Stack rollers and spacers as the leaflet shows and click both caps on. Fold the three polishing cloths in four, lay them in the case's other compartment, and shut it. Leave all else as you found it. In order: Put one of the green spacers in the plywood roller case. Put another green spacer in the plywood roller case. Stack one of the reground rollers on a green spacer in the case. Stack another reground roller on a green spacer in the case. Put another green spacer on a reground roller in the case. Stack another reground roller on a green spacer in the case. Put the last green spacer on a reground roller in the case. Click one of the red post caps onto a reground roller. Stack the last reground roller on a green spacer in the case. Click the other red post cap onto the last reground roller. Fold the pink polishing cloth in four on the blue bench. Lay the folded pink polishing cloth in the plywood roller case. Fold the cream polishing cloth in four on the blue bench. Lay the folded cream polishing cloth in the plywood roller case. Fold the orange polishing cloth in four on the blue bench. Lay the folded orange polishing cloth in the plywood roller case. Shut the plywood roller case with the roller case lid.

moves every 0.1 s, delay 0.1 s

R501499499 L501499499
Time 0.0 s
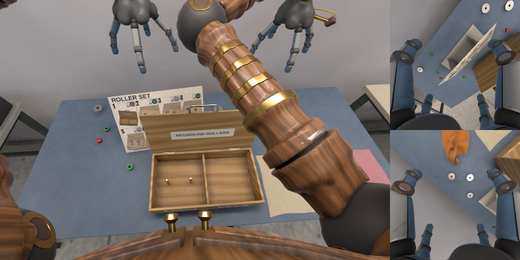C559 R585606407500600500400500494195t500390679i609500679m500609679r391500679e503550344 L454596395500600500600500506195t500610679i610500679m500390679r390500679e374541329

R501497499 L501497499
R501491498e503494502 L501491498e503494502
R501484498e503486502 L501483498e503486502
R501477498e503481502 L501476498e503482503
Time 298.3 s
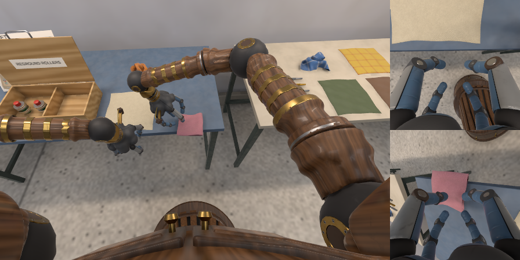C559 R477679378547588503434533567055t500463679i537500679m500537679r463500679e539579356 L423684345498594534567476570070t500545679i545500679m500455679r456500679e338570289

hold
hold
R501499499
hold
R503498499500499501500 L503499499t500505500i505500500m500495500r495500500
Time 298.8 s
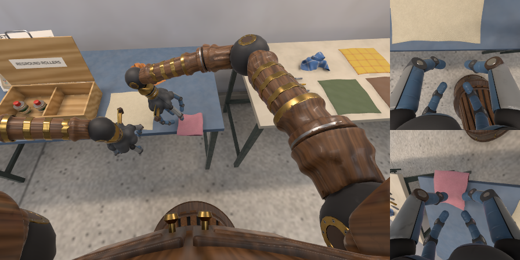C559 R476677378547588502434533567055t500463679i537500679m500537679r463500679e539577357 L423684345498594534567476570070t500545679i545500679m500455679r456500679e338570289

R508497501499498502500 L507500498501500500500t500511500i511500500m500489500r489500500
R514495503498496504500 L512501498503500501500t500514500i514500500m500486500r485500500
R519494505498494506500 L515501499503500501500i511500500
R524492507497492508500t500495500i505500500m500505500r495500500 L520502499504500500500
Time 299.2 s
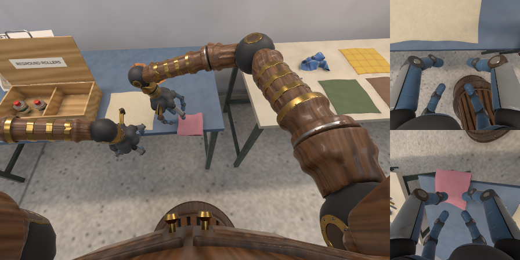C559 R479676379544590503431532564055t500463679i537500679m500537679r463500679e545576358 L426684345498593536567475570089t500555679i553500679m500446679r447500679e339573290

R530490509496490509500t500489500i511500500m500511500r489500500e547491503 L525503498505500501500
R533489509496489510500t500485500i516500500m500515500r485500500e554491500 L528504497506500501500
R533489509496489511500t500483500i518500500m500518500r482500500e555493497 L528504498506500501500
R533489510496489511500t500483500i518500500m500518500r482500500e554494494 L527504499505500501500
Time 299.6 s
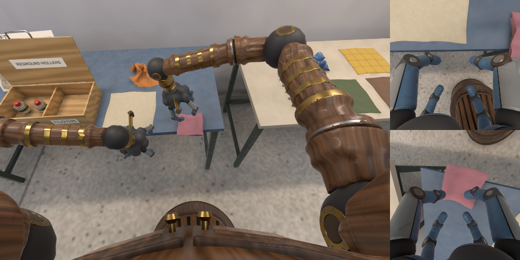C559 R491673383531595504418525552074t500453679i546500679m500546679r454500679e566573359 L436686344498591542567470568099t500560679i560500679m500441679r440500679e343584295

R533489510496489510500t500482500i518500500m500519500r481500500e552498491 L527505500505500500500
R531490510495489510500t500482500i519500500m500519500r481500500e548500489 L527505500505500500500
R529492509495488509500t500482500i519500500m500519500r481500500e540500489 L527505500505500501500
R525493508497488507500t500483500i519500500m500519500r481500500e532499490 L527505501505500501500
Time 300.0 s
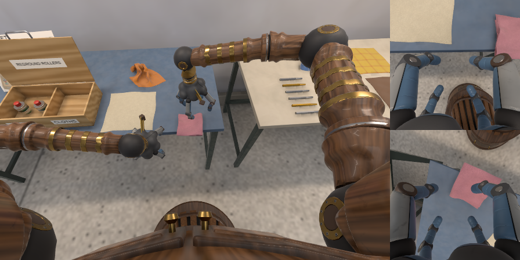C559 R504668387515599502407513535118t500430679i568500679m500568679r432500679e589571355 L447688345498588548567466565099t500560679i560500679m500441679r440500679e350596302

R519496507498487504500t500486499i516500499m500516499r485500499 L526505501504500500500e526508528
R515498507499486501500m500510499r490500499 L525505501504500500500e535483547
R514498507500486500500t500496500i505500500 L524505502504500501500e545468558
R515499507500485501500 L525505501504500501500e549471554
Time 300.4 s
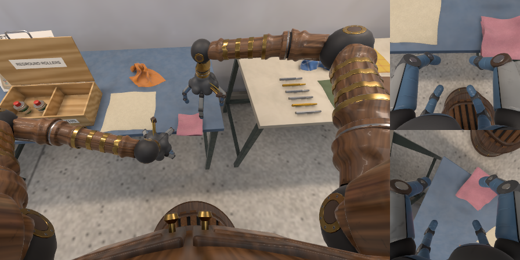C559 R512666391508600501401507514157t500412679i588500679m500588679r412500679e600569351 L458691346497584554567462563099t500560679i560500679m500441679r440500679e363598316

R515498507499485501500 L527505501504501500500e549482542
R515497507499485501500 L527505501504501500500e547490533
R514497506500485501500 L526505500504500500500e545497526
R514498506500485501500 L526505501504500501500e541503520
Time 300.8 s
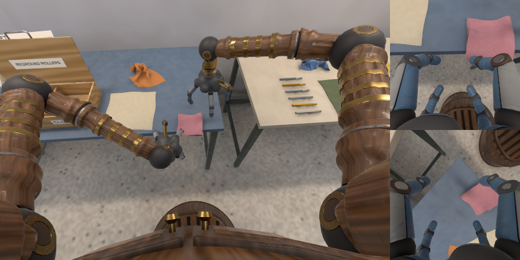C559 R518666394506600501401506490159t500410679i590500679m500590679r410500679e604568349 L469693346497580559568458560099t500560679i560500679m500441679r440500679e384590335

R514498507499484501500 L526505503504500501500e536508514
R514498507499484501500 L525504504504500500500e530510509
R514498507500485501500 L525503506503500500500e525509507
R514498507500485501500 L524502508502500500500e522508505
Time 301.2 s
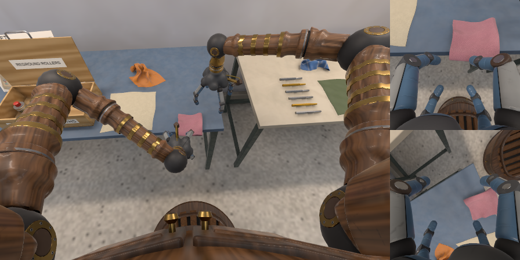C559 R524665398504600501406504466159t500410679i590500679m500590679r410500679e609567347 L481696348496576564568455558099t500560679i560500679m500441679r440500679e400593341

R514498507499485501500 L522502509502500500500e519506504
R514498508499485501500 L520502511
R513498507500484501500 L514501516
R512498506500485501500 L508500519501500500500
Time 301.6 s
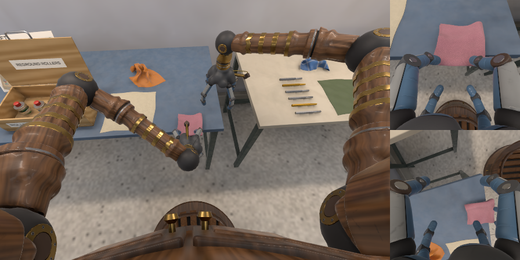C559 R531665402502600500417502445159t500410679i590500679m500590679r410500679e613567344 L491697353496575566568454557099t500560679i560500679m500441679r440500679e410597343

R511498506500488501500 L502500518
R509498505500490500500 L499500516
R506498503500492500500 L498499513
R503498501500495500500 L499499508
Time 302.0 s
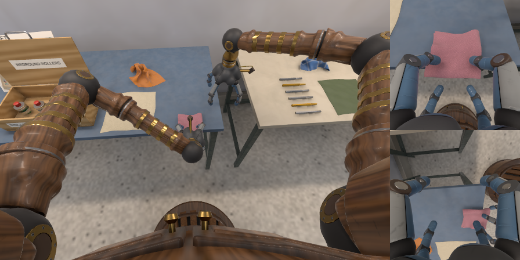C559 R536665404500600500430500429159t500410679i590500679m500590679r410500679e616568342 L493698361495574567568453556099t500560679i560500679m500441679r440500679e410595344

R501498500
R500498499500500500500
R500499499 L499500499
hold
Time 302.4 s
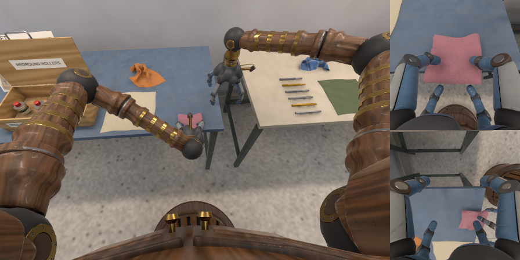C559 R537664405500600500433500426159t500410679i590500679m500590679r410500679e617568342 L493697363496574567568453556099t500560679i560500679m500441679r440500679e410594344

R499499499
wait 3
R499499499
R498499499
R497499499
hold
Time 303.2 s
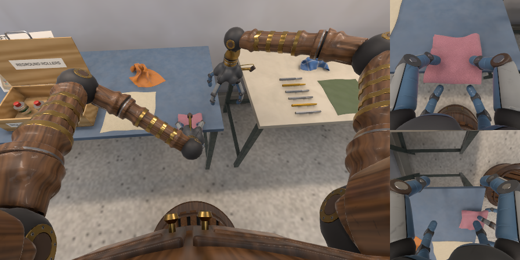C559 R537664405500600500433500426159t500410679i590500679m500590679r410500679e617568342 L493698363496574567568453556099t500560679i560500679m500441679r440500679e410595344

hold
L498498507500500499500
L496498514
L496498514
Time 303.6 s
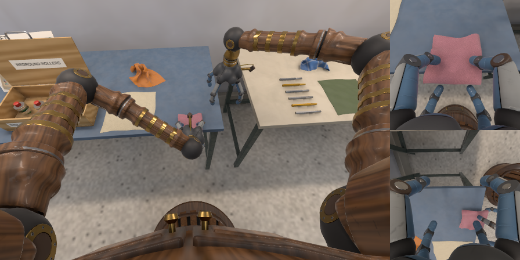C559 R537664405500600500433500426159t500410679i590500679m500590679r410500679e616568342 L493697365496574567568453556099t500560679i560500679m500441679r440500679e409594344

L497498511
L497499508
L498499505t500497500i497500500m500502500r503500500
L499498501t500495499i493500499m500506499r507500499e499497501
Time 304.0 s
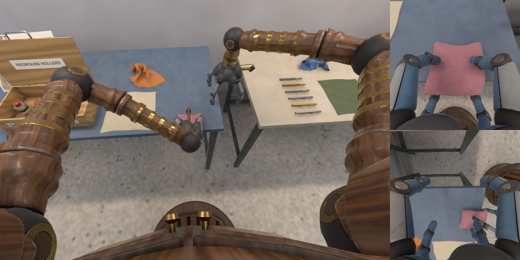C559 R537664405500600500433500426159t500410679i590500679m500590679r410500679e616568342 L492697370496574567568453556099t500560679i560500679m500441679r440500679e407592344

Lt500498500i498500500m500502500r503500500e499497501
L499498497t500497499i496500499m500504499r504500499
Lt500492498i489500497m500512497r512500497
L499499497t500496500i496500500m500505500r504500500
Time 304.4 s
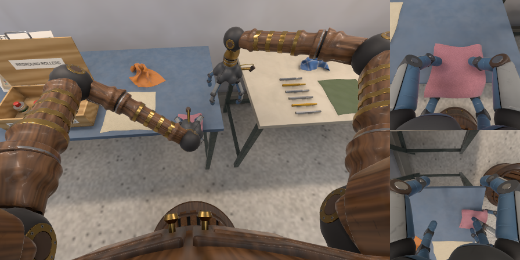C559 R537664405500600500433500426159t500410679i590500679m500590679r410500679e616568342 L492696371497574567568453556092t500556679i556500679m500444679r444500679e407591344

L500499497t500497501i497500501m500503501r504500501
L500498497t500498502i500500502m500500502
Lt500497500i495500499m500505499r505500499
L499498498t500499500i499500500m500501500r502500500
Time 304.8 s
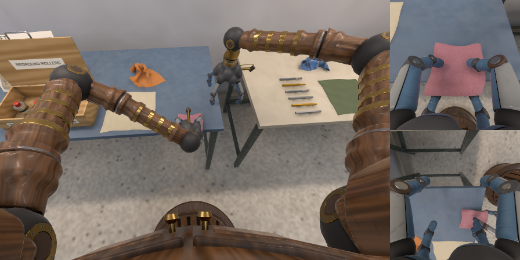C559 R537664405500600500433500426159t500410679i590500679m500590679r410500679e616568342 L492696370497574567568453556081t500551679i550500679m500450679r450500679e407591344

L499498497t500495500i496500500m500504500r505500500
L499498497i497500501m500503501
L499498497t500495500i496500500m500504500r505500500
L500498497t500495500i495500500m500505500r505500500
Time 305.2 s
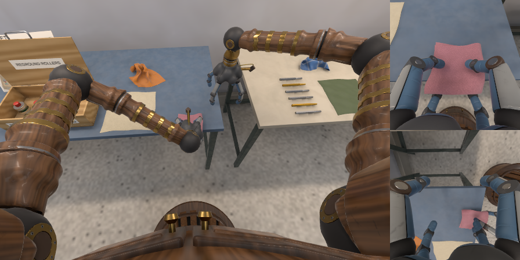C559 R537664405500600500433500426159t500410679i590500679m500590679r410500679e616568342 L492696369497574567568453556072t500546679i546500679m500454679r455500679e407591344

L500498498t500495500i495500500m500505500r505500500
L500498498t500495500i495500500m500505500r505500500
L499498497t500495500i495500500m500505500r505500500
Lt500495500i495500500m500505500r505500500
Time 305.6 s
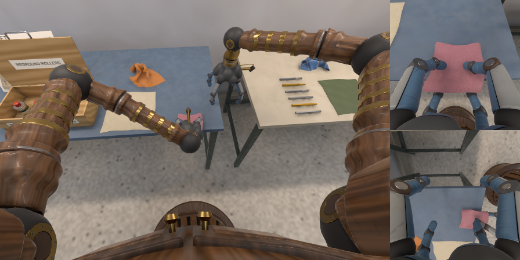C559 R537664405500600500433500426159t500410679i590500679m500590679r410500679e616568342 L492695369496574567568453556061t500540679i541500679m500459679r460500679e407591344

L499498498t500495500i495500500m500505500r505500500
L500498497t500496500i495500500m500505500r505500500
Lt500495500i495500500m500505500r505500500
L500499498t500496500i495500500m500505500r505500500
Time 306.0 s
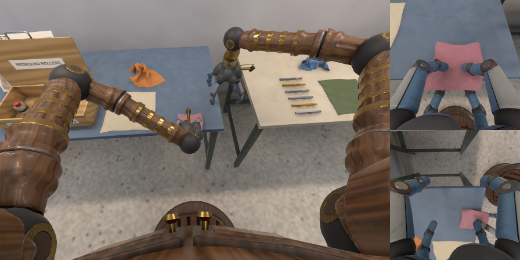C559 R537664405500600500433500426159t500410679i590500679m500590679r410500679e616568342 L492694368496574567568453556049t500534679i535500679m500465679r466500679e407591344

L499498497t500495500i495500500m500505500r505500500
L499498497t500496500i495500500m500505500r505500500
L499498498t500495498i493500497m500507497r507500497
L499498497t500488494i482500491m500518491r518500491
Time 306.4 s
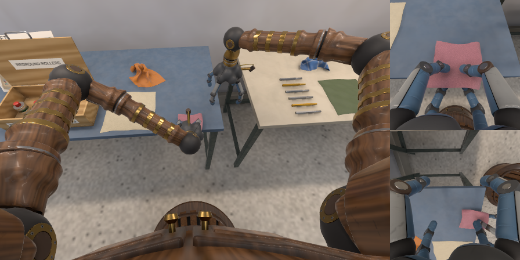C559 R537664405500600500433500426159t500410679i590500679m500590679r410500679e616568342 L492694367497574567568453556038t500528679i529500679m500470679r471500679e407591344

L499498497t500482490i474500485m500526485r527500485
L500498497t500484491i477500487m500523487r524500486
Lt500490495i486500492m500514492r514500491
L499498498
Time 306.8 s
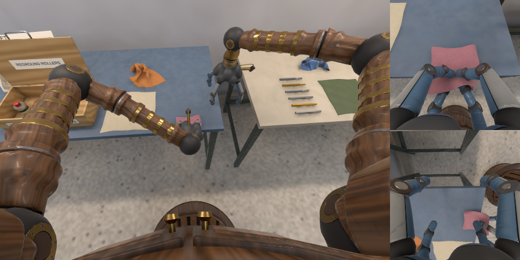C559 R537664405500600500433500426159t500410679i590500679m500590679r410500679e616568342 L492693366497574567568453556010t500516673i513502671m498487671r487499671e407591344

L499498497i488497494m502512494r513502493
hold
L500499498t500491495i487497493r514502492
L500499498m502513492r515502491
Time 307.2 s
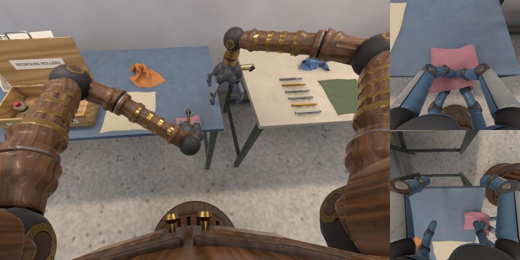C559 R537664405500600500433500426159t500410679i590500679m500590679r410500679e616568342 L492693366497574567568453556008t500515673i513503671m498487672r487498672e407591344

hold
L499499499i486497492m502514492
Lt500490495
hold
Lr516502490
Lt500490494i485496491m502515491
Lr517502490
Lt500489494
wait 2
Lt500489493i484496490m502516490r518503489
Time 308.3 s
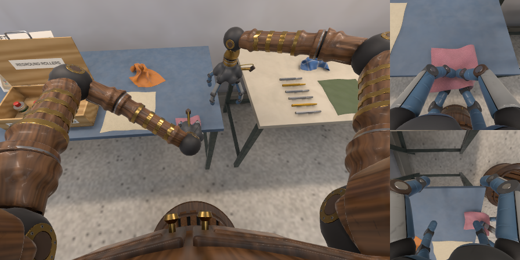C559 R537664405500600500433500426159t500410679i590500679m500590679r410500679e616568342 L492693365496574567568453556007t500514675i512504672m498487673r487497673e407591344

hold
L499497499
L498491500
L498485501e496488502
L497479502e496482503
L496472503
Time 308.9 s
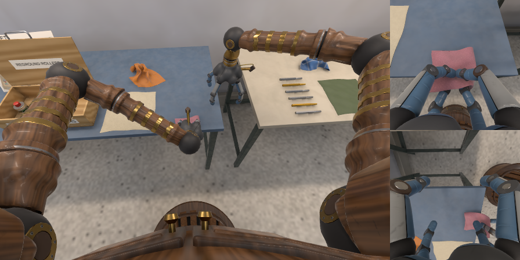C559 R537664405500600500433500426159t500410679i590500679m500590679r410500679e616568342 L492689366497574567568453556007t500514675i512504672m498488673r488497674e406588345

L494466504
L492464504
L488466505
L483469506
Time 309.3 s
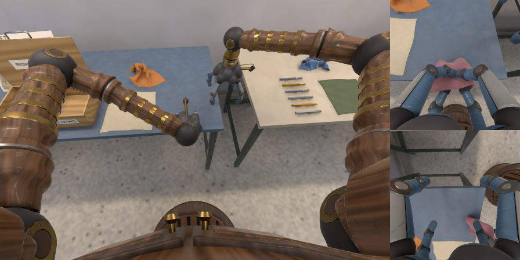C559 R537664405500600500433500426159t500410679i590500679m500590679r410500679e616568342 L489675368497574567568453556007t500514675i512504672m498488673r488497674e401578345

L479473506e476472493
Re497501502 L475477506e473471490
L470479507500500500500
L466481507499500500500
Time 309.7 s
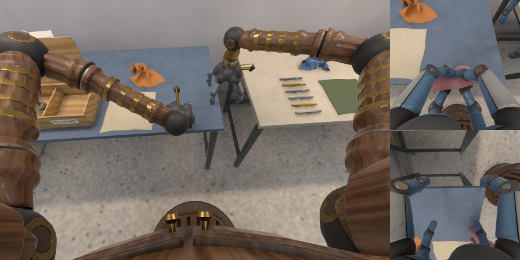C559 R537664405500600500433500426159t500410679i590500679m500590679r410500679e616568342 L481663371497574567568453556007t500514675i512504672m498488673r488497674e391566342

L465483507
L465484507e466476478
L465483507e470473477
L465483508499500500500
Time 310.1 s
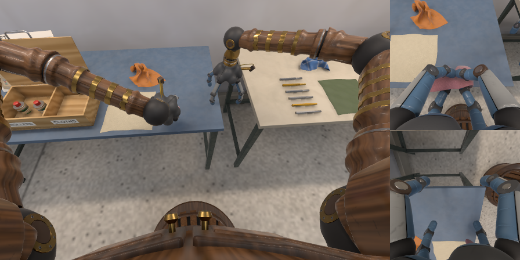C559 R537664405500600500433500426159t500410679i590500679m500590679r410500679e617568342 L466656374497575566568453557007t500514675i512504672m498488673r488497674e376555333

L465483508
L465483507
L465483507e475475471
L465484507e478474471
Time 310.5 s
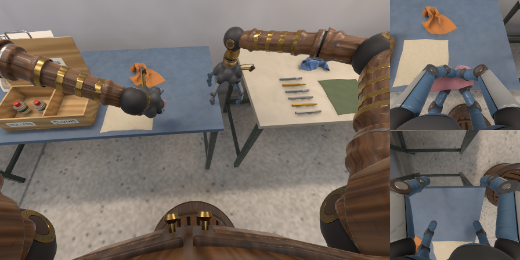C559 R537664405500600500433500426159t500410679i590500679m500590679r410500679e617568342 L450649378497576565568454557007t500514675i512504672m498488673r488497674e363543321

L465486507499500500500e479480470
L465488508e473496467
L464489509e474500467
L463492509
